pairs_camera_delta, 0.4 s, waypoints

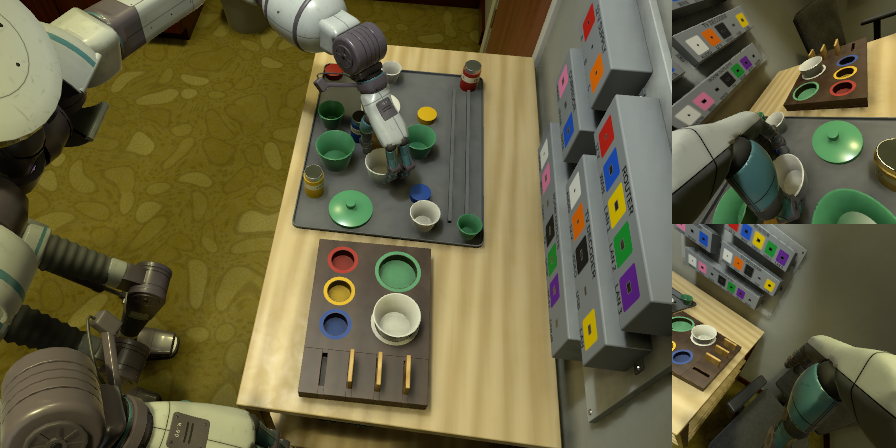R -131 277 702, 1 54 84, 99 10 -7, 119, tips 21 -14 152, 30 130 154, 6 130 155. L 101 -138 1274, 0 54 84, -61 -67 43, 68, tips 22 -10 154, 34 -98 154, 9 -99 155. Base. Camera 1060, -1 -54 -84

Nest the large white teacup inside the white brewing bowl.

R: position x=+0 y=+0 z=+0 | L: position x=+0 y=-6 z=-19 grip=-15 thumb thumb_x=+0 thumb_y=-9 thumb_z=+0 index index_x=+0 index_y=+4 index_z=+0 middle middle_x=+0 middle_y=+6 middle_z=-1 | base forward=+0 left=+0 turn_left=+0.0
